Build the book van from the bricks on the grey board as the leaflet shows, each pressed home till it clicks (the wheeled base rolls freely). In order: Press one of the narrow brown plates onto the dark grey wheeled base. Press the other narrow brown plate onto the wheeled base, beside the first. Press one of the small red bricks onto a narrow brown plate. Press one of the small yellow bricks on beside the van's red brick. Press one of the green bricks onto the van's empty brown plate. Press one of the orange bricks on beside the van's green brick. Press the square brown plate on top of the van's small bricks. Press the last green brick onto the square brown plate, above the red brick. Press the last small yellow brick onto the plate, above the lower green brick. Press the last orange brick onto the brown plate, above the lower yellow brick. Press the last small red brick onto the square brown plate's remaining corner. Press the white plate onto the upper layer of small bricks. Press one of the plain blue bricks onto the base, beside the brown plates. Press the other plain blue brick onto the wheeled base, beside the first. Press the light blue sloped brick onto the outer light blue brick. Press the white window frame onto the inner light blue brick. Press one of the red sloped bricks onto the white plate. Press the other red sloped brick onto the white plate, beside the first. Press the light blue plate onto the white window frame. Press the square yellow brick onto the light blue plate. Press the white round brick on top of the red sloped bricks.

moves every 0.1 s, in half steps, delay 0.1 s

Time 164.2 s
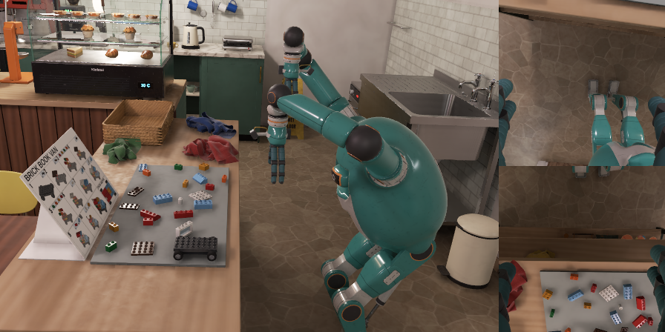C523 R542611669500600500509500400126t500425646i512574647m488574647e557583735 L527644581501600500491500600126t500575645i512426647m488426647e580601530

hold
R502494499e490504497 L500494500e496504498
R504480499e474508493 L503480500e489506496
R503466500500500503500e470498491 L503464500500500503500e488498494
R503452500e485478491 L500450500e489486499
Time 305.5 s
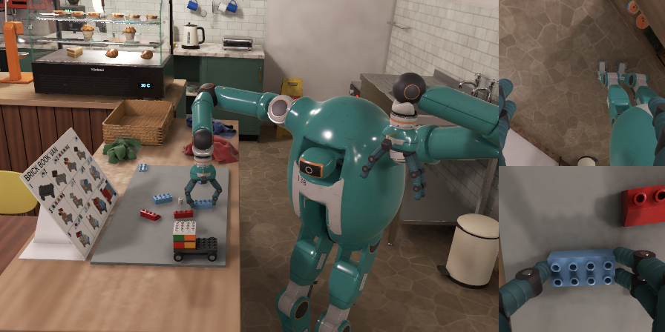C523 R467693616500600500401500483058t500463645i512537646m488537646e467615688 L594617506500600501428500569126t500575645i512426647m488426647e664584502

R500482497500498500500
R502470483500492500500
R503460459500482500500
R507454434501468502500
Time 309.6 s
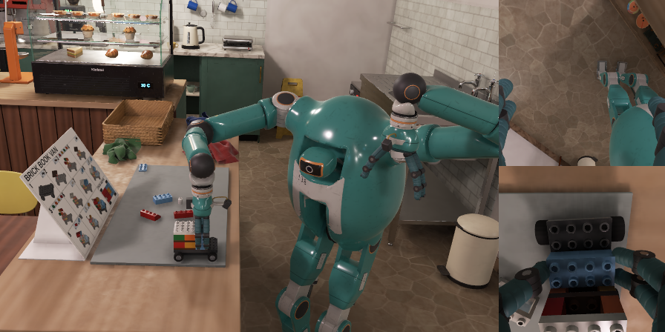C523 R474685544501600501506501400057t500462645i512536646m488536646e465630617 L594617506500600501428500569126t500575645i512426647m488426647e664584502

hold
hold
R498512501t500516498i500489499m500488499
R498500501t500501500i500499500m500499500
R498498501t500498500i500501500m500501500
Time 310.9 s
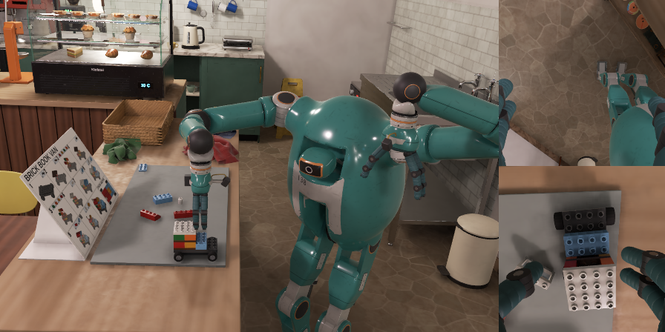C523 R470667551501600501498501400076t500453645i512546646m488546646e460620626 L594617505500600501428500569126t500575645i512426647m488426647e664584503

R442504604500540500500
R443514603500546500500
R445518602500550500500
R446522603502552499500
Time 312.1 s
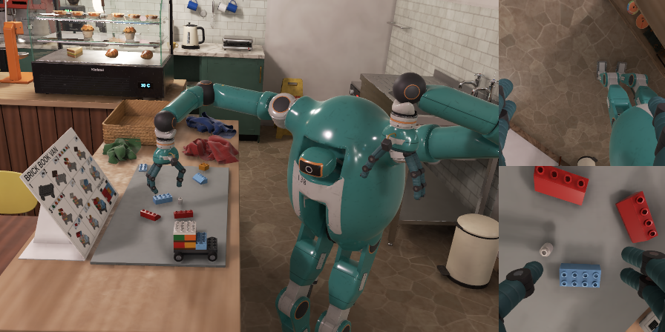C523 R435678616500600500416500446076t500453645i512546646m488546646e465611683 L594617506500600501428500569126t500575645i512426647m488426647e664584503

R482510532500508500500
R491506515
hold
hold
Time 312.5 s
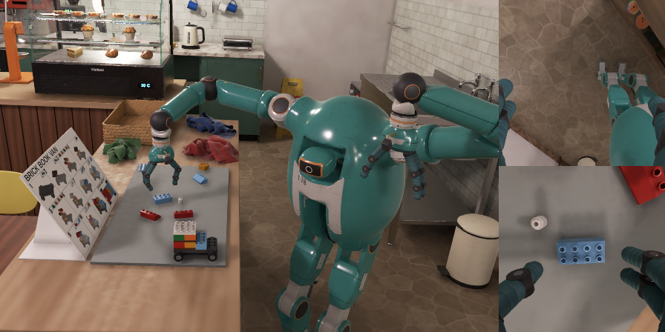C523 R430680624500600500412500452076t500453645i512546646m488546646e467608688 L594617506500600501428500569126t500575645i512426647m488426647e664584503

R500500500
R500504500
R500526500
R501548502
R500550500
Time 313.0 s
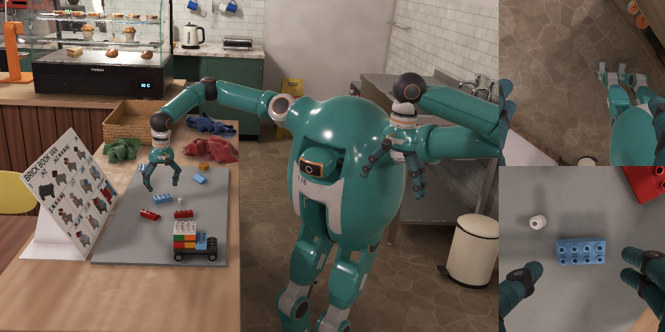C523 R430684624500600500412500452076t500453645i512546646m488546646e466611687 L594617506500600501428500569126t500575645i512426647m488426647e664584503

R500542500
R500530500
R500518500
R500508500
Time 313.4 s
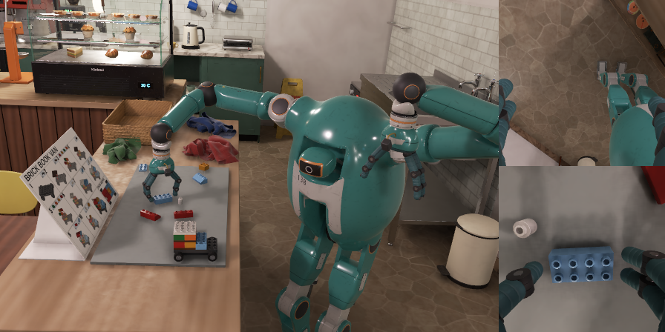C523 R430692624500600500412500452076t500453645i512546646m488546646e466614687 L594617506500600501428500569126t500575645i512426647m488426647e664584503

hold
hold
Rt500505500i500495500m500495500
Rt500513500i500487500m500487500
hold
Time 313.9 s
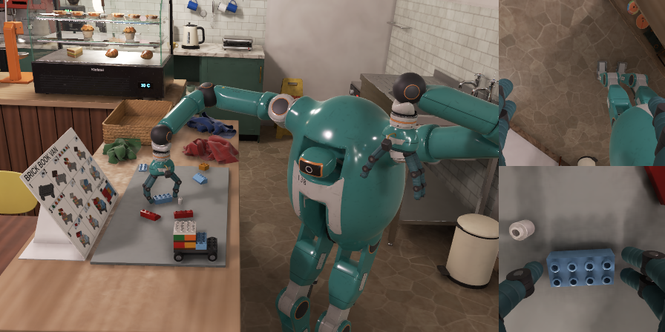C523 R430693624500600500412500452071t500456645i512544646m488544646e466614686 L594617506500600501428500569126t500575645i512426647m488426647e664584503

Rt500512500i500488500m500488500
Rt500506499i500496500m500496500
Rt500517496i500488498m500488498
Rt500528492i500480496m500480496
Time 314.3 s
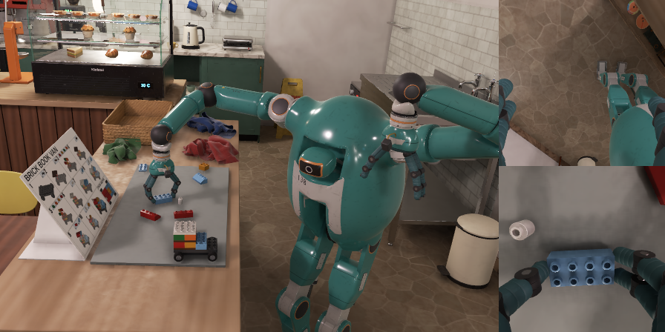C523 R430692624500600500412500452060t500461646i512537647m488537647e466614686 L594617506500600501428500569126t500575645i512426647m488426647e664584503

Rt500528492i500479495m500479495
R500498500t500530492i500476495m500476495
R500488500
R502476496500498500500
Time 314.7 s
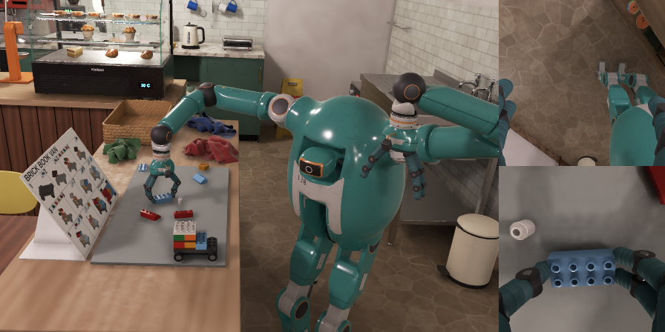C523 R430692624500600500412500452057t500463645i512537647m488537646e466614687 L594617506500600501428500569126t500575645i512426647m488426647e664584503

R511464481500494500500
R524454463500488500500
R540452441500480500500e487494474
R551456422500472500500
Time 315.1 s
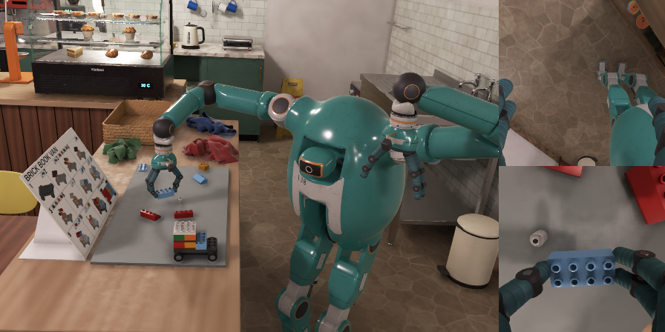C523 R435682616500600500417500444057t500463645i512537647m488537646e465612684 L594617506500600501428500569126t500575645i512426647m488426647e664584503

R558460411500464500500
R561462406500460500500
R563466402500454500500
R563472402500452500500
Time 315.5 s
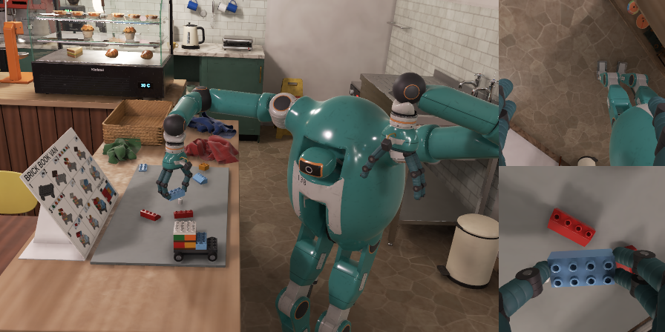C523 R449674596500600500438500422057t500463645i512537647m488537646e459617669 L594617506500600501428500569126t500575645i512426647m488426647e664584503

R563476402500450500500
R565476401499450498500
R565478401499452498500e494508395
R565482401500454500500e502502392
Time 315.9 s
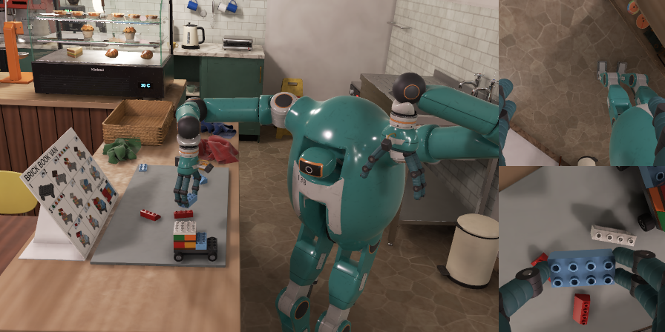C523 R463669574500600500471500404057t500463645i512537647m488537646e457621647 L594617506500600501428500569126t500575645i512426647m488426647e664584502

R565486401500458500500
R563486402498462501500
R559494413498472501500
R548500429500480500500
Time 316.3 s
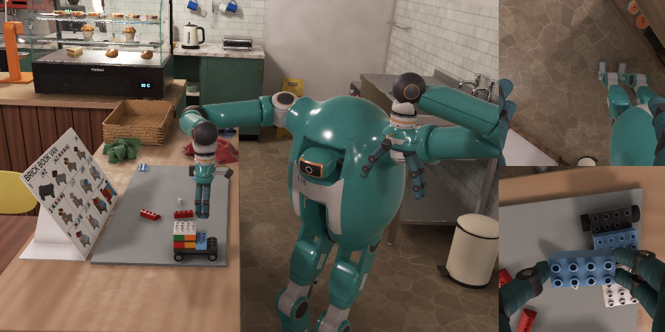C523 R477666552500600500499500400057t500463645i512537647m488537646e460621624 L594617505500600501428500569126t500575645i512426647m488426647e664584502

R532504450500486500500
R519508470
R509506485497498500500
R502502496
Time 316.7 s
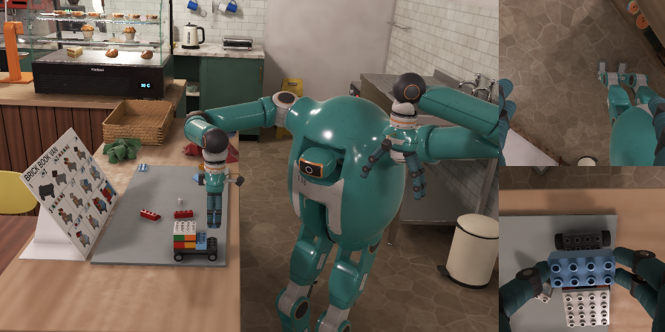C523 R482667545500600500506500400057t500463645i512537647m488537646e463622616 L594617505500600501428500569126t500575645i512426647m488426647e664584502

hold
hold
R501516502
R500536503499498498500
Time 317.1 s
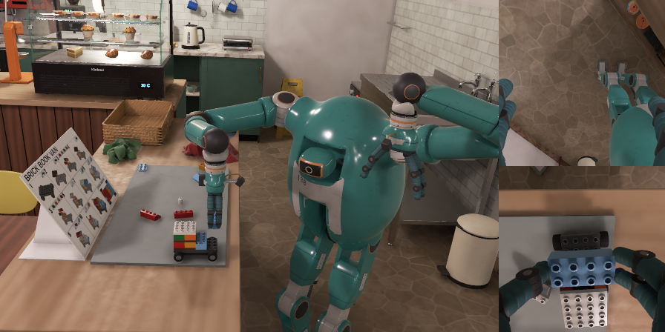C523 R482669545500600499506499400057t500463645i512537647m488537646e464623616 L594617506500600501428500569126t500575645i512426647m488426647e664584503

R500554503
R498562501
R497554500
R497538500
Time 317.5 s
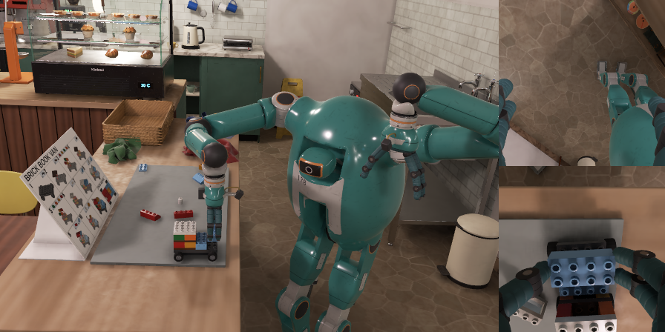C523 R482681545501600499507499400057t500463645i512537647m488537646e464629617 L594617506500600501428500569126t500575645i512426647m488426647e664584502

R499522498
R500512500
hold
hold
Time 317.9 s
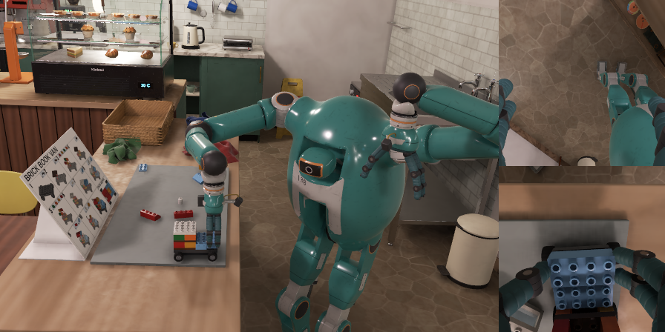C523 R481684545501600499507499400057t500463645i512537647m488537646e464631618 L594617506500600501428500569126t500575645i512426647m488426647e664584503

R498502501500498497500
R498506501501498494500
R498514501
R498522501500500497500
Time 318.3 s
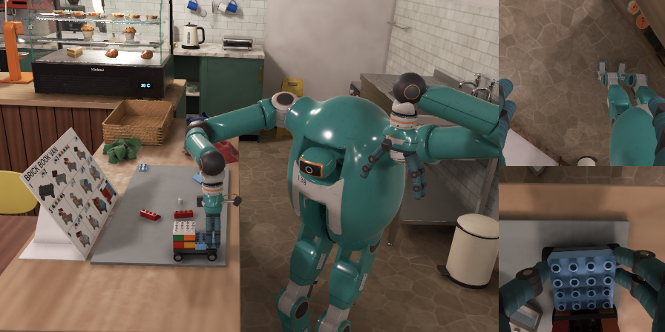C523 R481684545503600499508499400057t500463645i512537646m488537646e464631618 L594617506500600501428500569126t500575645i512426647m488426647e664584503

R500528500500500497500
R500532500502500496500
R500528500
hold
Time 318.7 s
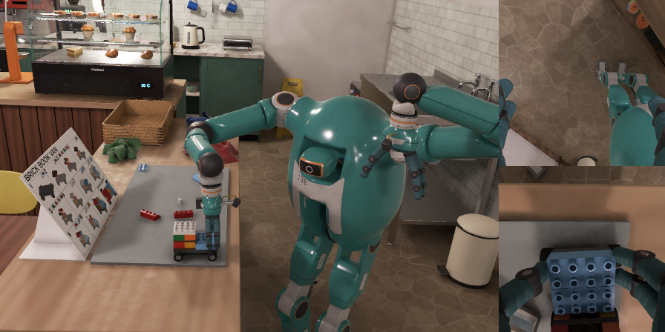C523 R481686545505600499508499400057t500462645i512537646m488537646e465632618 L594617506500600501428500569126t500575645i512426647m488426647e664584503

hold
hold
hold
R500512503t500523495i500482497m500483497
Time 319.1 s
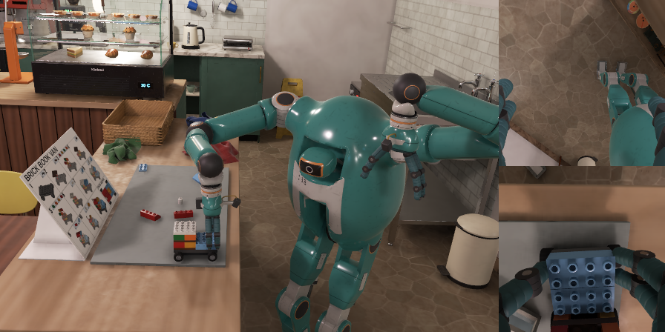C523 R481686545505600499508499400057t500462645i512537646m488536646e464632618 L594617506500600501428500569126t500575645i512426647m488426647e664584502

R500502503t500508499i500494500m500494500
R498498501t500499500i500501500m500501500
R498492501t500498500i500502500m500501500
R500474500t500497500i500503500m500502500e497478500
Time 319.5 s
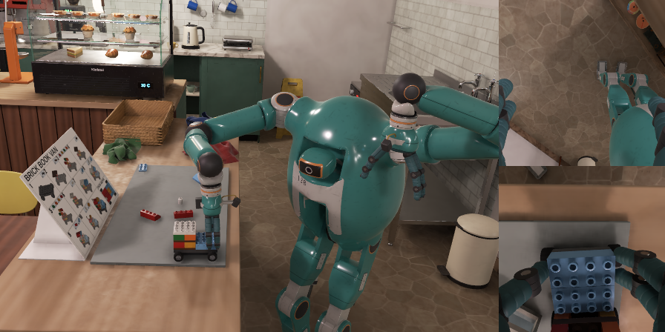C523 R481685545505600500508499400062t500460645i512539647m488539646e464632618 L594617505500600501428500569126t500575645i512426647m488426647e664584502

R501452502t500496500i500503500m500503500
R499432511500504500500t500493500i500507500m500508500
R494428528500510500500m500506500
R488452568500526500500i500504500
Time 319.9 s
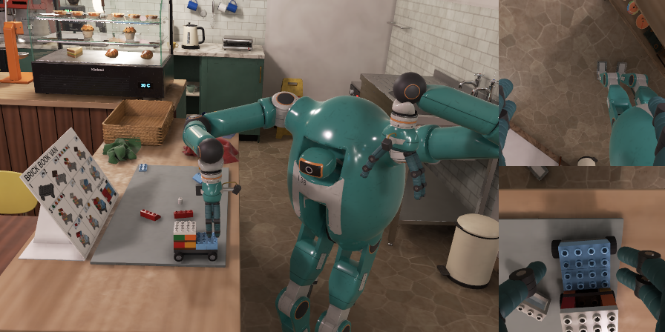C523 R481671548504600499504499400074t500454645i512545647m488545646e462624620 L594617505500600501428500569126t500575645i512426647m488426647e664584503

R484484609502542499500t500499500
R480504627502556499500
R479508629502566499500
R479512626502576499500
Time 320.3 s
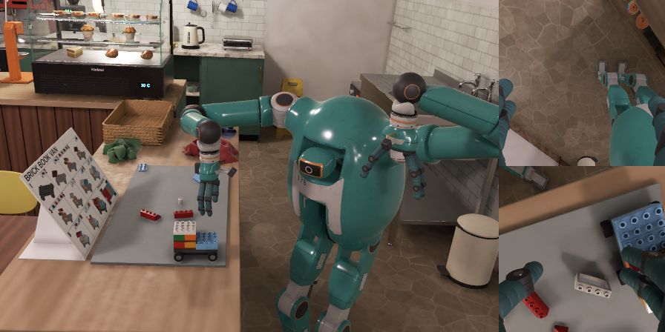C523 R476669574503600497464498407076t500453645i512546647m488545646e457623647 L594617506500600501428500569126t500575645i512426647m488426647e664584503

R479512626504582499500
R479514626504588499500
R479514626503590498500
R480514623503592498500
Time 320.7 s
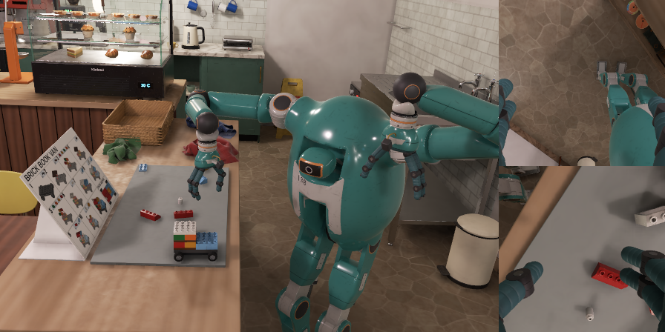C523 R471672602501600497414499448076t500453645i512546647m488545646e462614677 L594617506500600501428500569126t500575645i512426647m488426647e664584503

R481514622503594498500
R480516623504592499500
R478516624504590499500
R478514624502588499500e594376538
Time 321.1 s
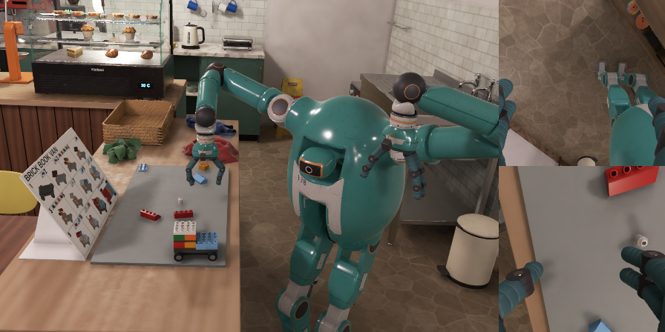C523 R467676629500600499401500516076t500453645i512546647m488545646e479588697 L594617506500600501428500569126t500575645i512426647m488426647e664584503

R476514625502584499500e587398523
R476516625502574499500
R478516624502564499500
R480514610502552499500
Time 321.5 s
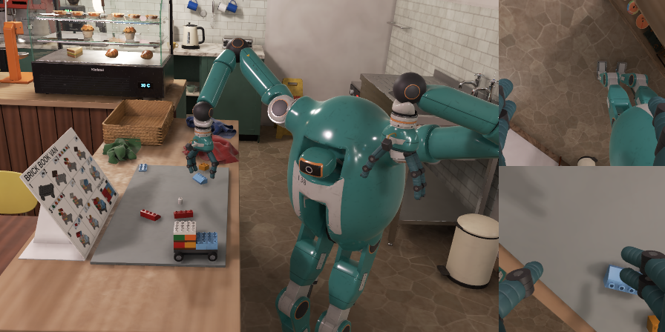C523 R462679657500600499426500567076t500453645i512546647m488545646e496570701 L594617506500600501428500569126t500575645i512426647m488426647e664584503

R482512590503536500500
R488510565503522500500
R492506542500512500500
R498502520500506500500
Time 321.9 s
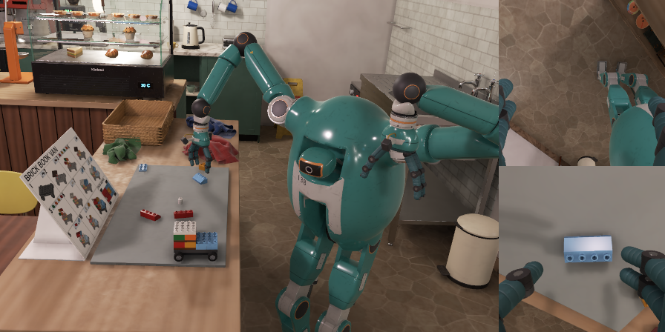C523 R460681672500600499441500581076t500453645i512546647m488545646e500567701 L594617506500600501428500569126t500575645i512426647m488426647e664584503

hold
R500500500
hold
R499504498
R500526497
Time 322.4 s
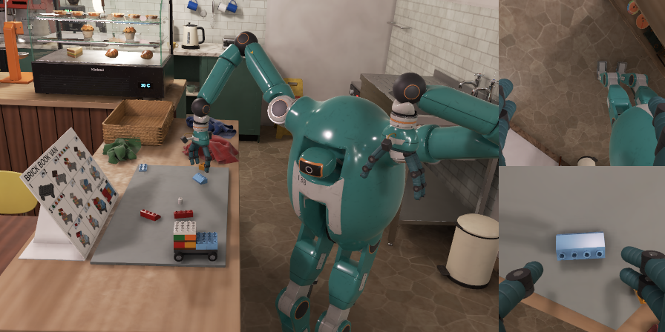C523 R460681673500600500442500581076t500453645i512546647m488545646e500567701 L594617506500600501428500569126t500575645i512426647m488426647e664584503

R499548496500498500500
R499550498
R500542500
R500528500
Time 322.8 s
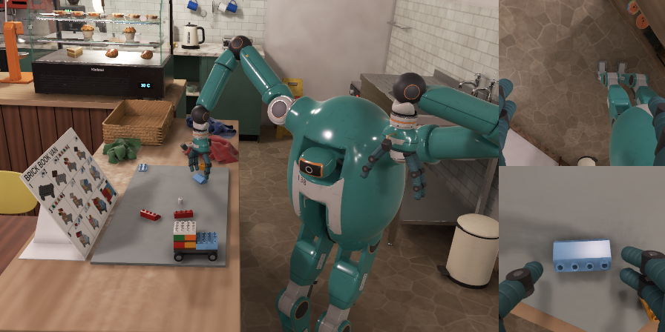C523 R459690672500600500441500581076t500453645i512546647m488545646e493572700 L594617506500600501428500569126t500575645i512426647m488426647e664584503

R500516500
R500508500
hold
hold
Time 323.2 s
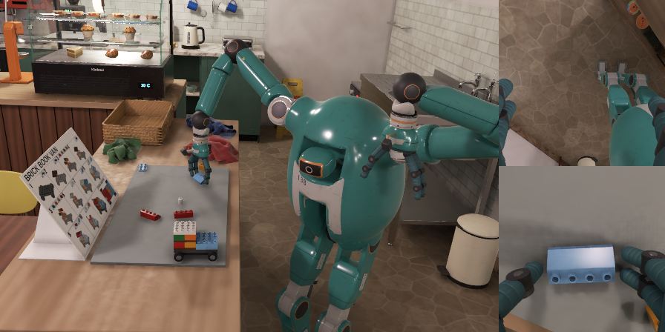C523 R459694672500600500441500581076t500453645i512546647m488545646e491574700 L594617506500600501428500569126t500575645i512426647m488426647e664584503

hold
Rt500509500i500492500m500491500
Rt500513500i500488500m500487500
Rt500512500i500488500m500488500
Rt500503501i500488500m500497501
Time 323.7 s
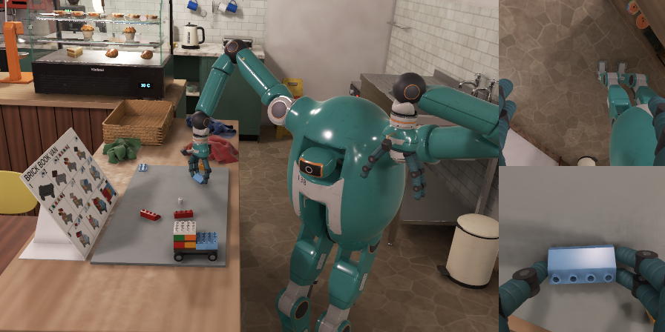C523 R459694672500600500441500581060t500460646i512537647m488538647e491574700 L594617506500600501428500569126t500575645i512426647m488426647e664584503

Rt500506500i500497500m500496500
Rt500518496i500489498m500488498
Rt500529492i500481496m500480496
Rt500530491i500478495m500477495
R502494499t500530491i500476494m500476494
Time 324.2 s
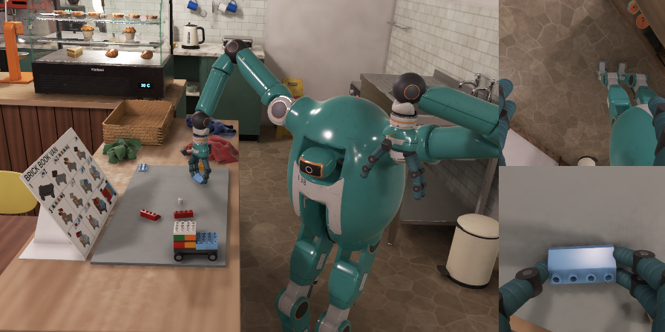C523 R459694672500600500441500581058t500463645i512537647m488537647e492574700 L594617506500600501428500569126t500575645i512426647m488426647e664584503

R502484496
R502476480500494500500
R505474455500484500500
R512472427500472500500
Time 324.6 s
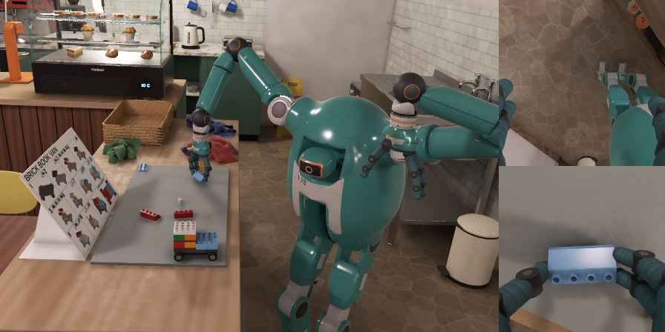C523 R460689667500600500436500577057t500463645i512537647m488537646e493572700 L594617506500600501428500569126t500575645i512426647m488426647e664584503

R516474406500460500500
R517476392499448498500
R519476386499436498500
R520476380500428500500
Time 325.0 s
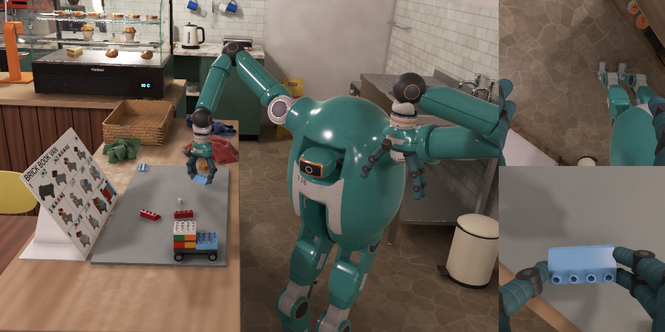C523 R464683644500600500412500547057t500463645i512537647m488537646e486580700 L594617506500600501428500569126t500575645i512426647m488426647e664584503

R519478378500420500500
R517480380498416501500
R519482381498414501500e424612432
R520482380498412501500e429602406
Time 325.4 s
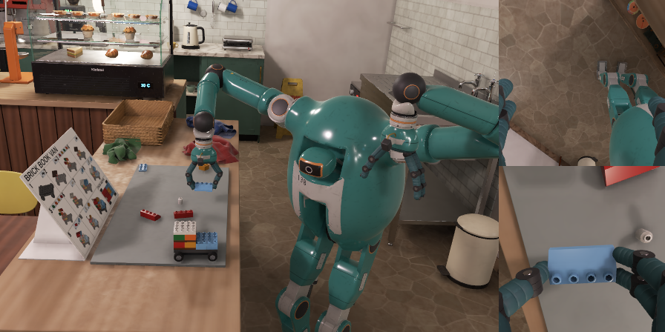C523 R468679618500600500401500486057t500463645i512537647m488537646e469604690 L594617506500600501428500569126t500575645i512426647m488426647e664584503

R519482378498410501500e439588390
R520484380500410500500e452572377
R520482380500412500500
R522484379498416501500
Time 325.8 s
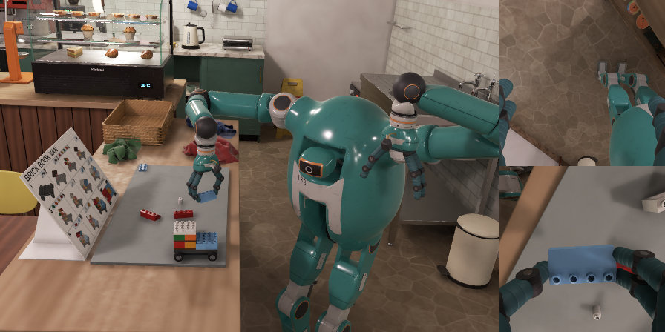C523 R472675594501600500426501433057t500463645i512537647m488537646e460617671 L594617506500600500428500569126t500575645i512426647m488426647e664584503

R520484377498420501500
R520484377498426501500
R519484378498432501500
R518486387498444501500
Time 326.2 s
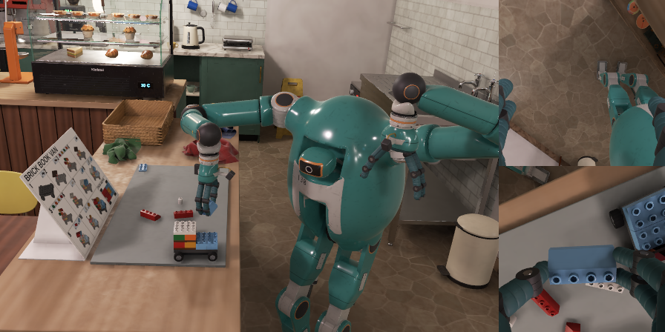C523 R477671563501600501483501402057t500463645i512537647m488537646e458624634 L594617506500600501428500569126t500575645i512426647m488426647e664584503

R516486401498458501500
R512490425498472501500
R509494450498484501500
R505498471498492501500
